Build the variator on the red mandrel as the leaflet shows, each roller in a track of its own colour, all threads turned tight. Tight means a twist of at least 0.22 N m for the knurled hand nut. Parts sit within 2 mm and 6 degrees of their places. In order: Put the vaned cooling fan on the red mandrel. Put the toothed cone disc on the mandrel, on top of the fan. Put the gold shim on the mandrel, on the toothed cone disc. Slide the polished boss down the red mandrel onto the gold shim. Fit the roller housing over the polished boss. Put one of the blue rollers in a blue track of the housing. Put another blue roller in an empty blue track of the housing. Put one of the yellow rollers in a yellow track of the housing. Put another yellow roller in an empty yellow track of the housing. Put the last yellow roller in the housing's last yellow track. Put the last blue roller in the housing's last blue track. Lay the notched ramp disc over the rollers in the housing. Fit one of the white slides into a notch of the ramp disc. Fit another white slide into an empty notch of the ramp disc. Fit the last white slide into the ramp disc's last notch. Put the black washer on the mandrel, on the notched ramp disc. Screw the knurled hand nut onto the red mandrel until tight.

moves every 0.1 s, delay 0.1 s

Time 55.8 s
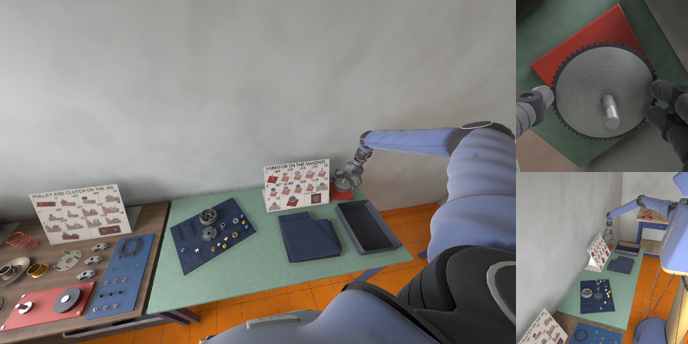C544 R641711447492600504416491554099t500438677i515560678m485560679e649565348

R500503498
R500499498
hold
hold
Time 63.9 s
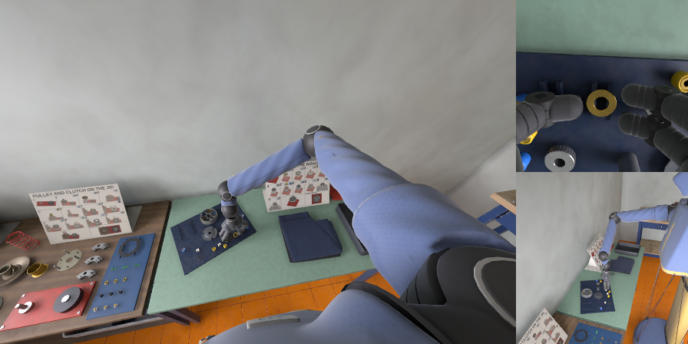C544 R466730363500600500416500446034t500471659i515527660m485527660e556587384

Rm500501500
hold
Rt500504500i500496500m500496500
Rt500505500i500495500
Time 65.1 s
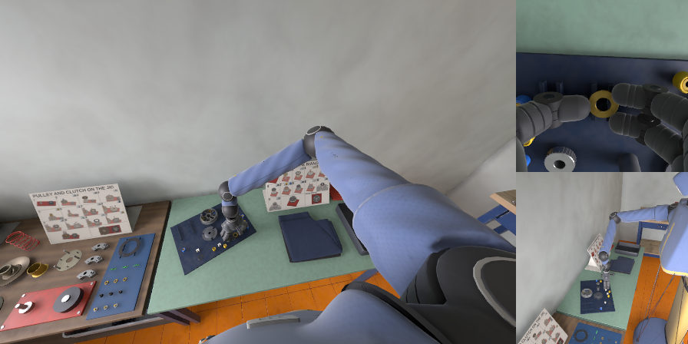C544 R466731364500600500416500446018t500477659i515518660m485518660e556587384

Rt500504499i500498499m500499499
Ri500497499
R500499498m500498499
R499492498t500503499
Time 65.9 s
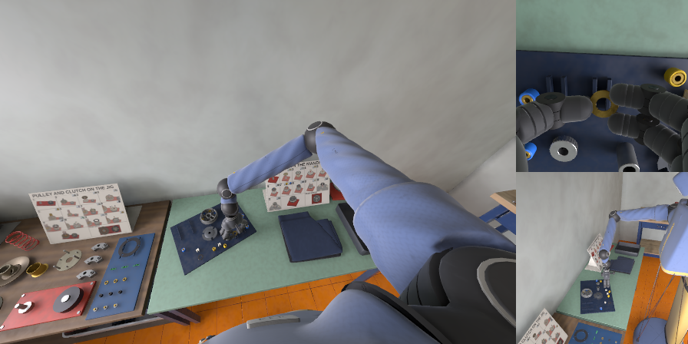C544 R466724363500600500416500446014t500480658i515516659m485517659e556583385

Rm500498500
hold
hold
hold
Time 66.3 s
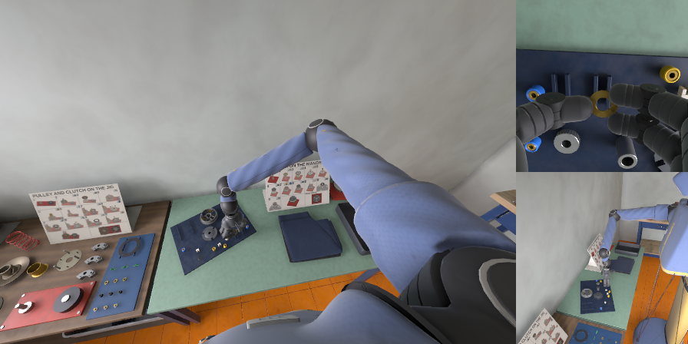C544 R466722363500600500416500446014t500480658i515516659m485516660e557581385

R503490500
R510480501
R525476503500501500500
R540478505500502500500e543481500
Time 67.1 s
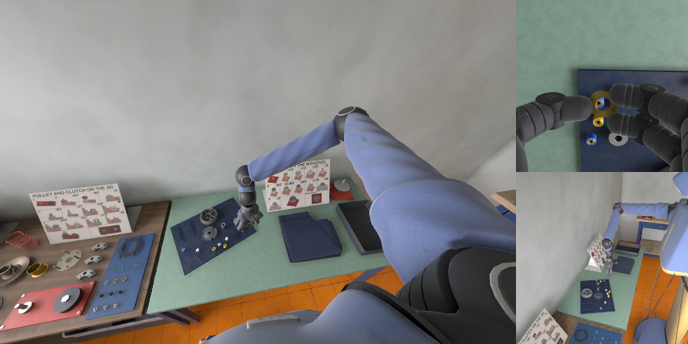C544 R489708367499600501414500449014t500480658i515516659m485516660e579570385

R551479508499502499500
R552481509500502499500e556483483
R552485510500502499500e553484481
R553486511500502499500e553485478
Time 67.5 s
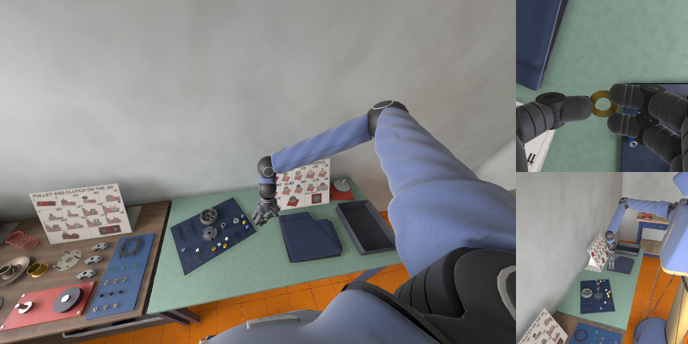C544 R511700371499600500413500451014t500480658i515516659m485516660e603563379

R555489512500502499500e553487475
R555491512500502499500e551489473
R554493513500502500500e547490471
R554495514500502499500
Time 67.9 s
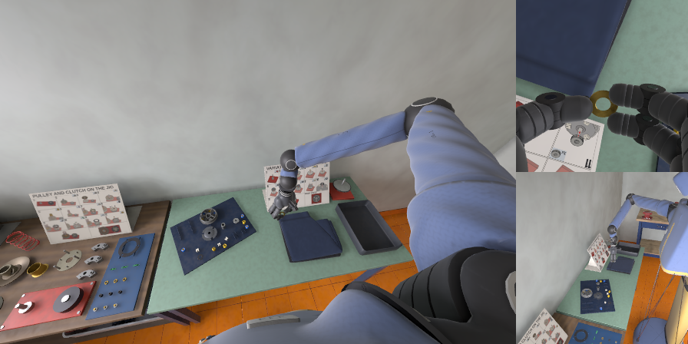C544 R533696377500600500411500454014t500480658i515516659m485516660e624557369

R554496514500502499500
R553497514500502499500
R555497515500502499500e539496468
R555497515500502500500e535495468
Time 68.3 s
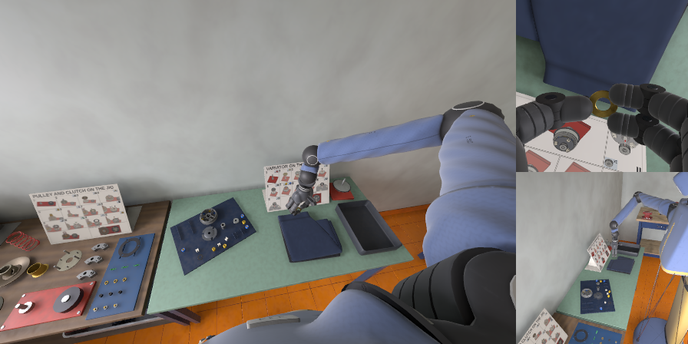C544 R556695384500600500410500456014t500480658i515515659m485516660e642554356

R554497514500502500500e533497468
R554498514500502499500e529500470
R553498514500502499500e526499472
R554497515501502499500e524498472
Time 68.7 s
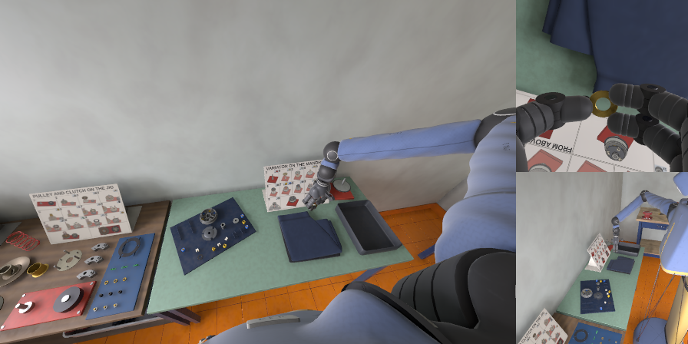C544 R579695391500600499409500458014t500480658i515515659m485516660e656553343

R553497514501502499500e521500474
R554496514500502499500
R554497515500502499500
R553497517500502500500e514506479
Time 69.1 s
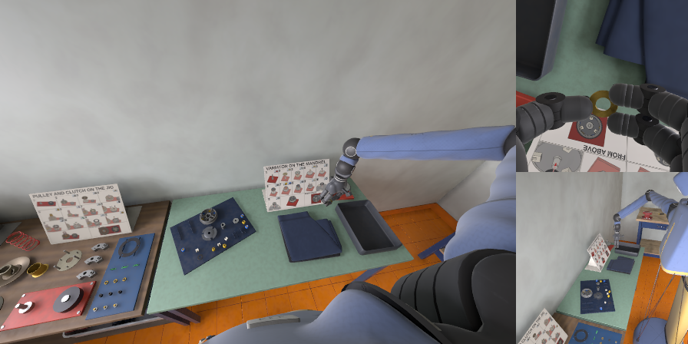C544 R601694398500600499408500461014t500480658i515515659m485516660e665552332

R551498521501502499500
R549498525501502499500
R543498533501503499500
R537499539
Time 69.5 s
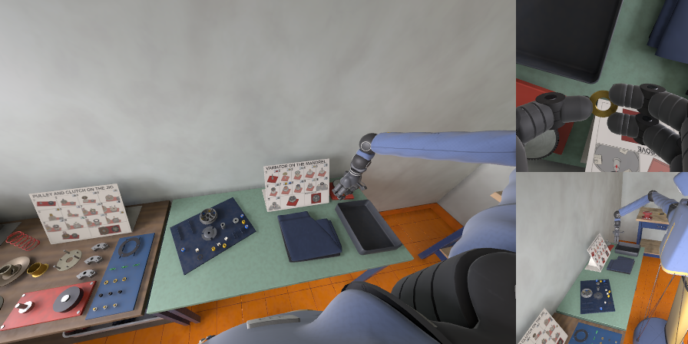C544 R622694408500600500407500464014t500480658i515515659m485516660e669553326

R529500545500502499500
R523501548500502499500e474503535
R516501553501502499500e468504541
R511501553501502499500e463505542
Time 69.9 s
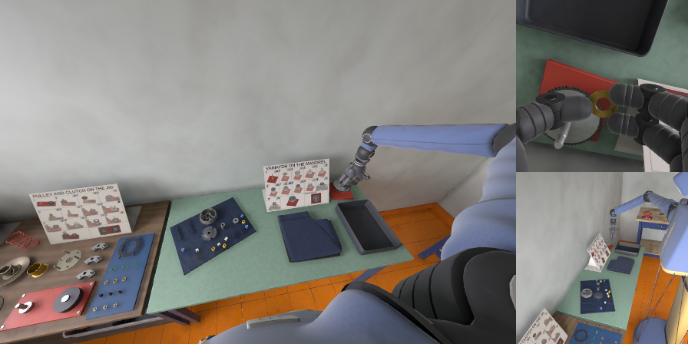C544 R634695428499600499406499467014t500480658i515515659m485516660e663555334

R506501552501502499500
R503500548501502499500
R501500538
R501500525502501499500
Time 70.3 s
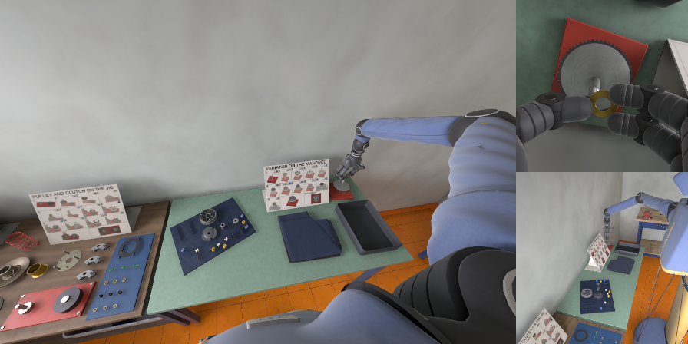C544 R638697448499600499405499469014t500480658i515515659m485516660e648557350

R500498512
hold
hold
hold
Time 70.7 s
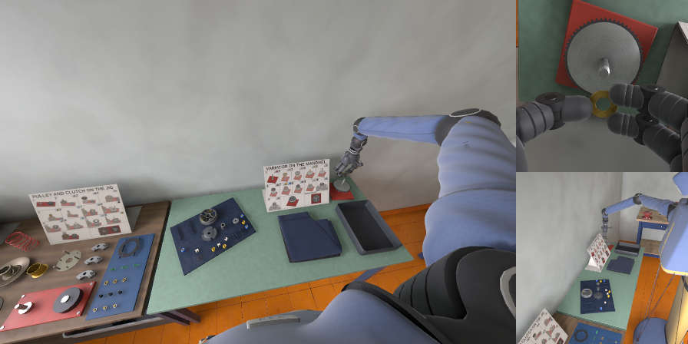C544 R638697453500600500405500470014t500480658i515515659m485516660e643559355

R499499499
hold
R501500494
R504501485
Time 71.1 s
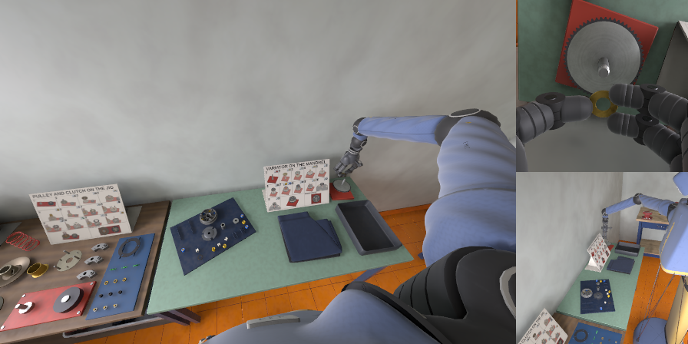C544 R638697454500600500405500470014t500480658i515515659m485516660e643559355

R505503481
R504506485
R502507491
R500506497
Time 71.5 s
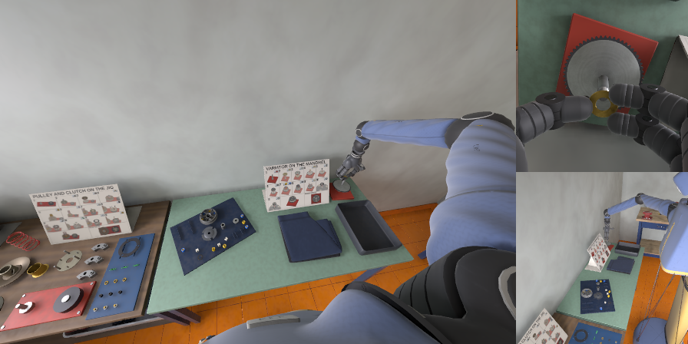C544 R640700448500600500405500470014t500480658i515515659m485516660e647559351

R498505499
R498505499
R499506498500500500500
R500510498
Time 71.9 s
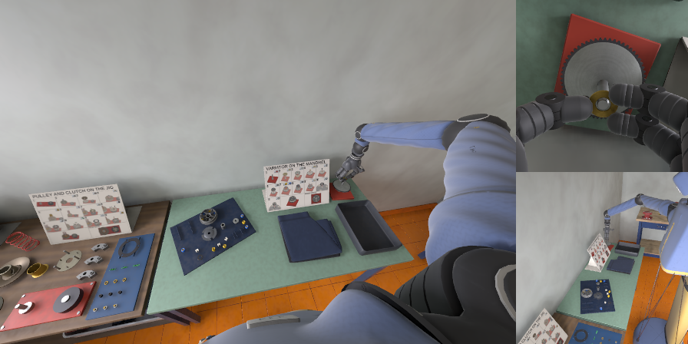C544 R640703448500600500405500470014t500480658i515515659m485516660e647561351

R500513498e488512511
R499515499e487511510
R499514499
R499514499
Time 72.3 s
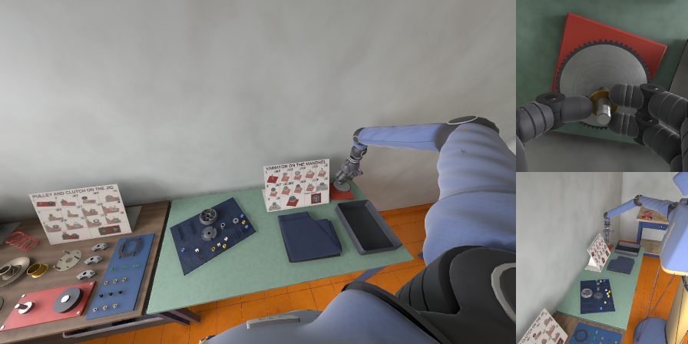C544 R640709448500600500405500470014t500480658i515515659m485516660e644563353

R499514499
R499512499
R499506499
R499501499
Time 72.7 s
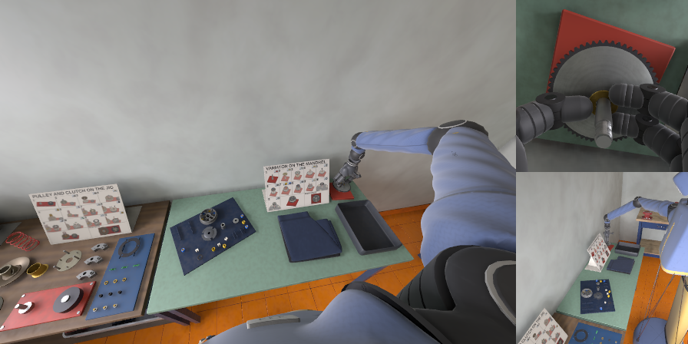C544 R640715448500600500405500470014t500480658i515515659m485516659e642567354

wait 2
Ri500499500m500499500
Rt500497500i500505500m500504500
Rt500492502i500511501m500510501
Rt500490503i500513501m500512501
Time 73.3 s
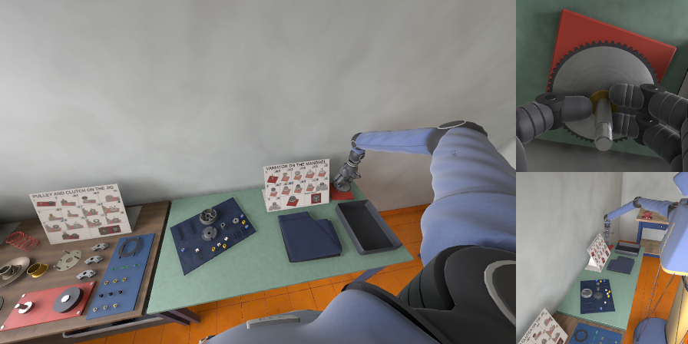C544 R640715448500600500405500470015t500479657i515516659m485517659e642567355

Rt500490503i500513501m500513501
Rt500492502i500510501m500510501
Rt500494501i500507501m500504500
Ri500501500m500499500
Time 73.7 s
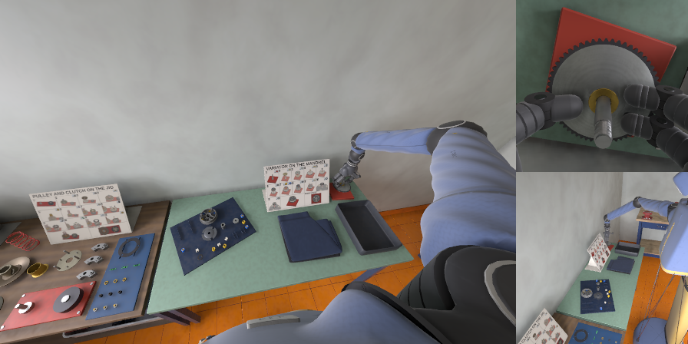C544 R640715448500600500405500470038t500470659i515530660m485530660e642567355

Rt500497500
Rt500499499
Rt500502499i500501500m500499500
Rt500505499i500499500m500499500
R500493498t500507498i500498499m500498499
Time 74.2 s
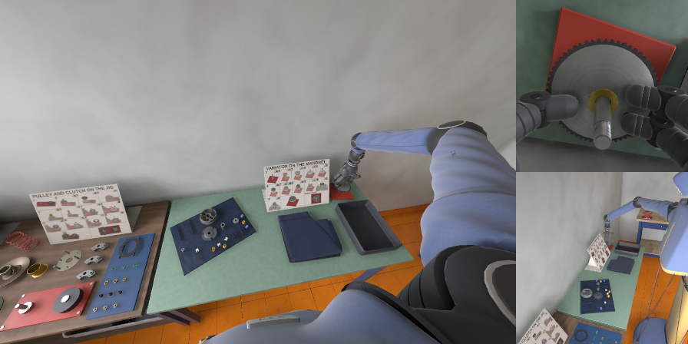C544 R640715448500600500405500470040t500467659i515531660m485529660e642567355

R500482498
R499469499t500503499m500498499
R499459498i500499500
R498455494t500497502i500499501m500501501
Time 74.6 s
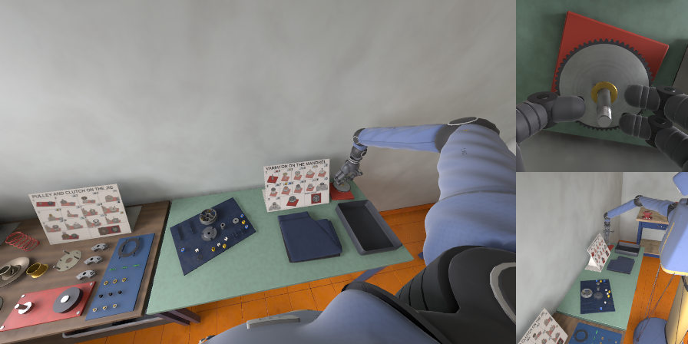C544 R640707448500600501405500470033t500473657i515529659m485527659e645564352

R498454487e514480490
R496464475t500497501e519482483
R493481458e526490474
R491494447e529498468
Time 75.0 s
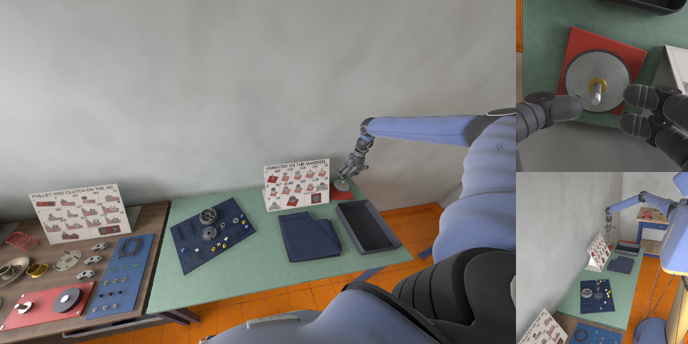C544 R639691441500600501405501470035t500470659i515528660m485528660e654554345

R489499443e528500466
R482499446e522499472
R473500450
R463499458
